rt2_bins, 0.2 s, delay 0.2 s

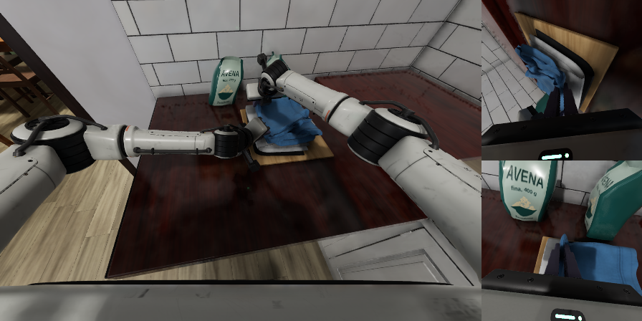R 781 -72 924, 66 10 -74, 16 -99 2, 10. L 600 -92 914, 71 -50 -50, -10 63 -77, 9. Base. Head 0 52. Camera 144 0 1321, 62 0 -78, 0 -100 0

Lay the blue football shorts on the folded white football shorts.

0 128 130 132 128 128 128 254 127 130 129 128 128 128 246 128 128 128 128 128
